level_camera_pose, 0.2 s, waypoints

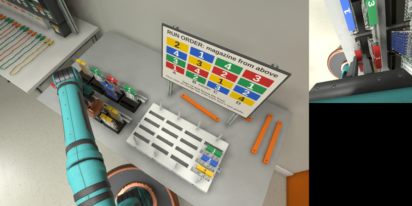R -342 782 408, 0 100 0, 54 0 84, 13. Base. Camera 905, -3 88 48, 100 3 0
R414695352500600500554500584013 B500500500

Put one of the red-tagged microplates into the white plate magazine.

R415691352500600500554500584000
